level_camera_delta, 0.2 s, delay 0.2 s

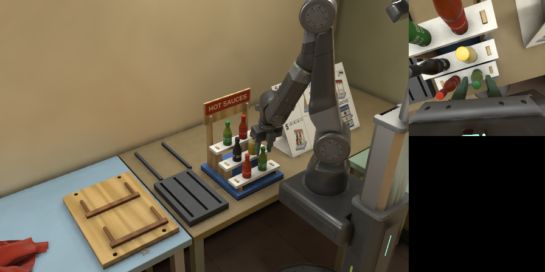R 202 879 1306, -6 98 16, 92 0 39, 40. Base. Camera 1844, -1 53 85, 100 3 0

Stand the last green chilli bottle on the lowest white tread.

R500493499 B500500500
